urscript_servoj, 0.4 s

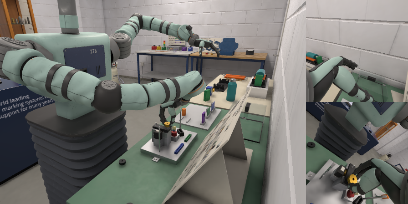R joints 77 0 -60 55 141 -120 -56, 370 118 117, -1 0 -100, -96 27 1, 18, tips 13 22 104, 20 54 105, 5 52 105. L joints 75 130 -88 112 -45 22 -158, 408 513 340, 49 -59 -64, -77 -64 0, 81, tips 13 9 104, 18 -86 105, 4 -88 105. Torso joints 314. Base. Camera 682 -500 469, -49 80 -36, 86 52 -2
servoj([1.3376, 0.0076, -1.0520, 0.9617, 2.4680, -2.0953, -0.9770]) # right
rq_move(197) # right
set_thumb([0.013, 0.022, 0.104]) # right
set_index([0.020, 0.054, 0.105]) # right
set_middle([0.005, 0.052, 0.105]) # right
servoj([1.3143, 2.2767, -1.5312, 1.9464, -0.7902, 0.3819, -2.7565]) # left
rq_move(0) # left
set_thumb([0.013, 0.009, 0.104]) # left
set_index([0.018, -0.086, 0.105]) # left
set_middle([0.004, -0.088, 0.105]) # left
set_torso([0.314])
set_base([0.000, 0.000, 0.0000])

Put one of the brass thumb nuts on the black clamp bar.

servoj([1.3326, 0.0116, -1.0532, 0.9707, 2.4640, -2.0926, -0.9757]) # right
rq_move(244) # right
set_thumb([0.013, 0.034, 0.101]) # right
set_index([0.019, 0.046, 0.103]) # right
set_middle([0.005, 0.050, 0.105]) # right
servoj([1.3155, 2.2777, -1.5320, 1.9466, -0.7896, 0.3825, -2.7578]) # left
set_thumb([0.013, 0.009, 0.103]) # left
set_index([0.018, -0.088, 0.105]) # left
set_middle([0.004, -0.087, 0.105]) # left
